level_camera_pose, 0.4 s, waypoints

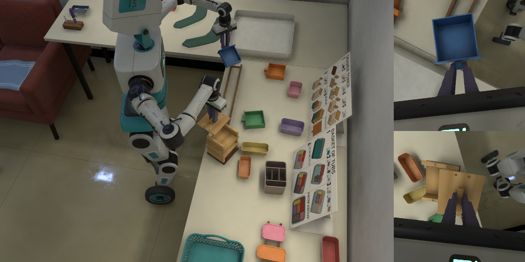R -19 1447 1098, 1 100 1, -77 0 64, 13. L 62 1522 1684, 0 100 0, -91 0 -42, 17. Base. Camera 2470, -6 81 58, 100 7 0
R495862524501600501423500564013 L516881671500600500409500458017 B500500500

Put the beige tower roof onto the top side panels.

R494863521500600500424500566001 L516881671500600500409500458000
